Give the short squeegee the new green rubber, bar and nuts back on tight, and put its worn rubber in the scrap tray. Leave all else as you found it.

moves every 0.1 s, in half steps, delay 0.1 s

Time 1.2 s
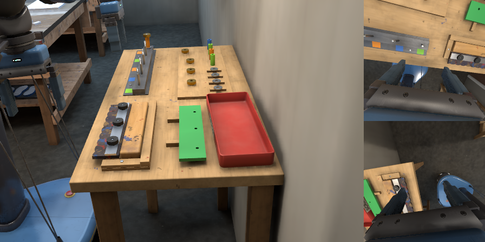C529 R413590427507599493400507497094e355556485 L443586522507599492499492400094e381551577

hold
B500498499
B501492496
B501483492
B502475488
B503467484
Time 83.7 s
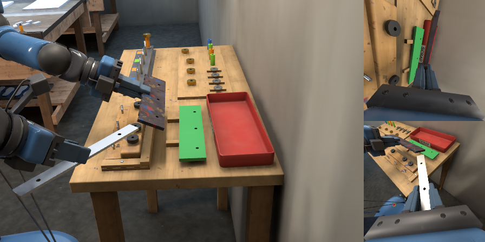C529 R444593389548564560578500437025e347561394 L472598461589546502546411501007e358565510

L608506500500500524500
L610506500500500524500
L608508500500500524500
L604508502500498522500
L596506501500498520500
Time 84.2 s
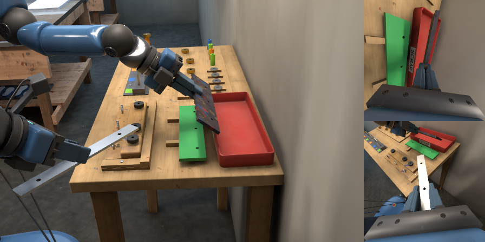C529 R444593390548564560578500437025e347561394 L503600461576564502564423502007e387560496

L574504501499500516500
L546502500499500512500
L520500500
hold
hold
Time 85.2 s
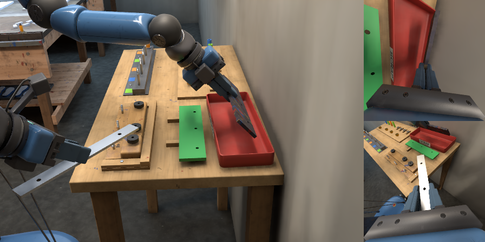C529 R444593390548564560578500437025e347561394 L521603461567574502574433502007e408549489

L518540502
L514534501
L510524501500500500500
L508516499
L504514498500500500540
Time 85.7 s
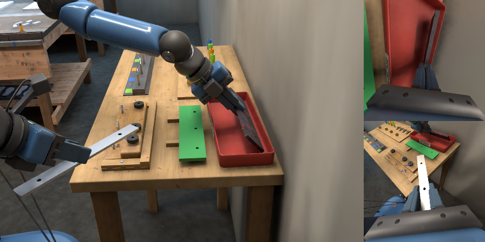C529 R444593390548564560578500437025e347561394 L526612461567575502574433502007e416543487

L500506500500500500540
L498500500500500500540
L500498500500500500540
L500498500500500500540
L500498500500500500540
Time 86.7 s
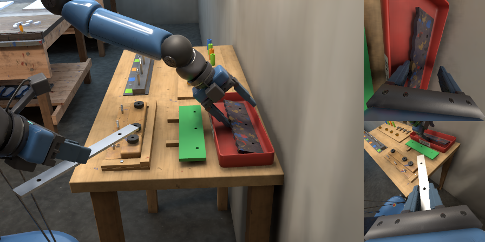C529 R444593390548564560578500437025e347561394 L526615461566575502575434502072e418541487

L494498501
L490494501
L490480499
L490462499498498502500
L488450499483486506500
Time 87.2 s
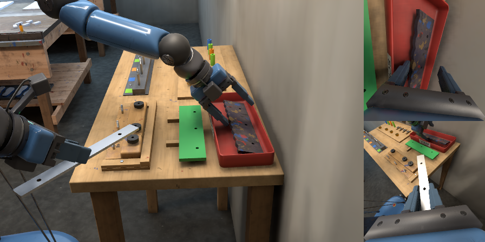C529 R444593390548564560578500437025e347561394 L525613461566575502575434502072e415544487

L486448499469474511497
L480464498450458517500
L474484496434442524500
L470496493429436530500
L469500493431436532500
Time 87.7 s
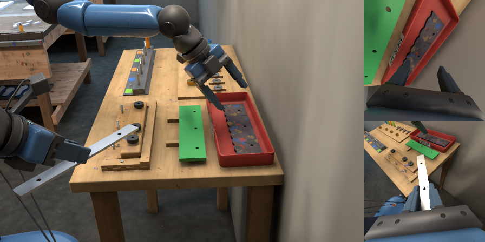C529 R444593390548564560578500437025e347561394 L520602460557582492574454549069e411547491

L470502493432434536500
L471504491436432540500
L470504493440432545500
L469506493443432547500
L469508493447432551500
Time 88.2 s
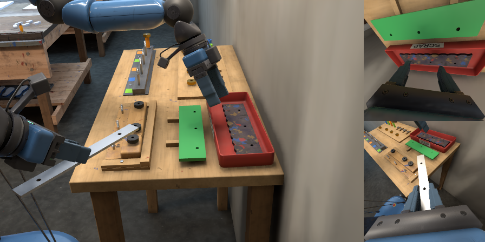C529 R444593390548564560578500437025e347561394 L511603458538587468527522594069e412548496

L469508493449434556500
L470508493452434560500
L470512493456436562500
L470514493460436567500
L468516495463438571500
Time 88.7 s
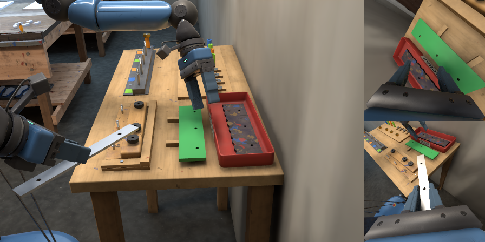C529 R444593390548564560578500437025e347561394 L503606456519582445448555565069e414547500

L469516493465442573500
L470516493469444573500
L474514496474452566500
L480512498479464552500
L490506499489480529500
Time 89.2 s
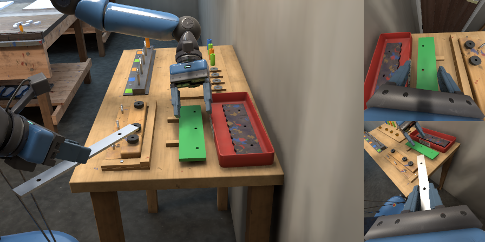C529 R444593390548564560578500437025e347561394 L495610454502568427401512509069e419544504

hold
L498498500500500500500
hold
hold
hold
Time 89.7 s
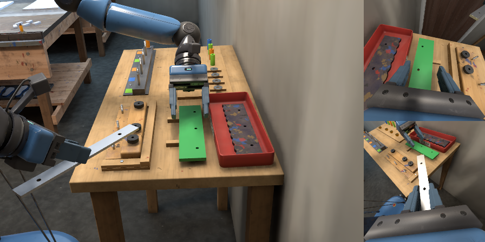C529 R444593390548564560578500437025e347561394 L494611454500564423400499500069e420543504

hold
L500510500
L500518498
L502520498500500498500
L500520500
L500516500
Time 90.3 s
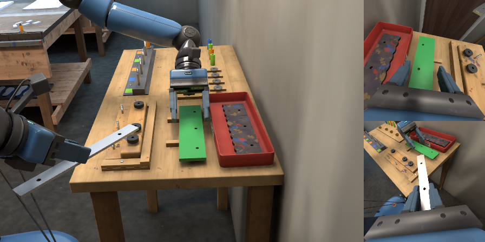C529 R444593390548564560578500437025e347561394 L494614454500564423400500500069e423540504

L498514500
hold
hold
L500500500
L500500500500502500484
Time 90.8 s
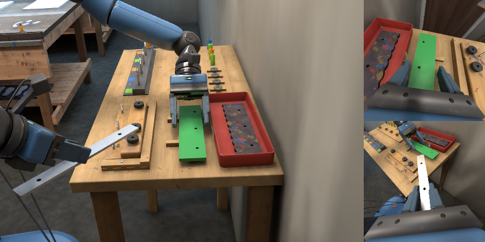C529 R444593390548564560578500437025e347561394 L494617454500564423400500500069e426537504

hold
hold
hold
hold
hold
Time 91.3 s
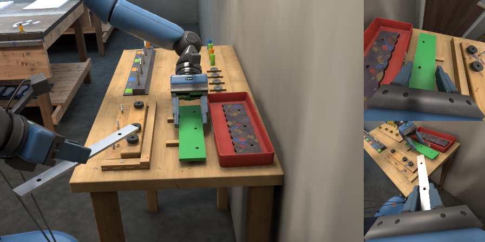C529 R444593390548564560578500437025e347561394 L494617453500564423400500501058e427535504

hold
hold
L500496500
L500482500
L498466500
L492452503
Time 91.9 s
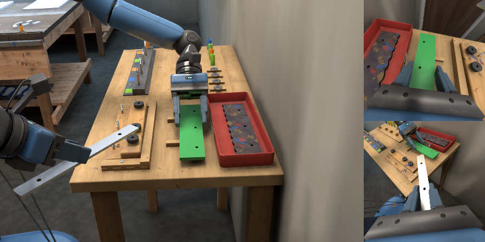C529 R444593390548564560578500437025e347561394 L494616453500565424400500501056e425538504

L483444508498498500500
L458458518
L433476528
L418490535498498500500
L414496536
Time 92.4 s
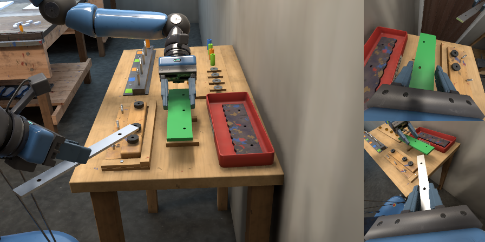C529 R444593390548564560578500437025e347561394 L485605457500565424400500499056e406553507

L414500536
L420500535500500500500
L437500528500498500500
L456500518
L479500508
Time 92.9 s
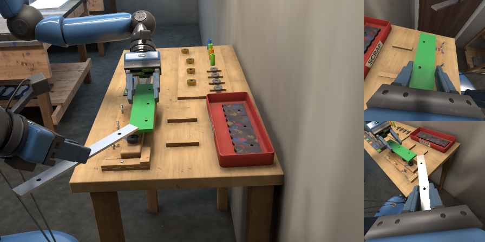C529 R444593390548564560578500437025e347561394 L463605467502565424400500497056e382563510

hold
hold
L500498500
hold
hold
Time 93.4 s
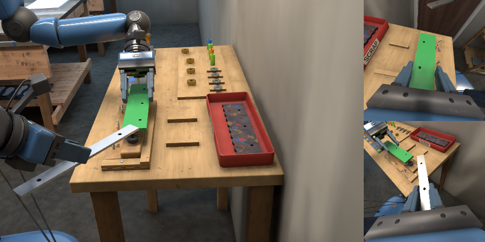C529 R444593390548564560578500437025e347561394 L460605468502564424400500498056e379563510

hold
L487500491
L472502479
L458502472
L455500468
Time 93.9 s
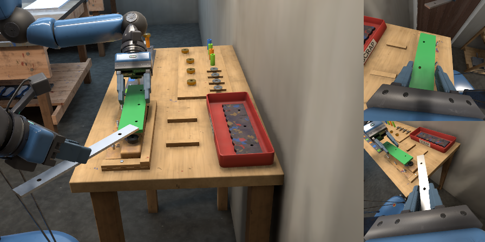C529 R444593390548564560578500437025e347561394 L457606466502565424400500498056e376564509

L453500466
L455502468500502500500
L468510479
L483514488
L494514495
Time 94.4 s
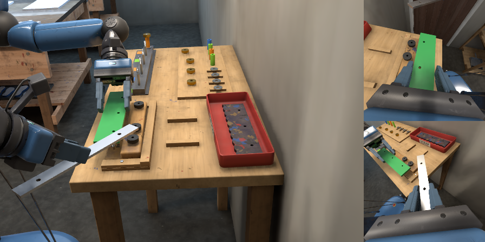C529 R444593390548564560578500437025e347561394 L446607457502565424400500498056e365565509

L498514500
L498512500
L500508500
L500508500
L500508500
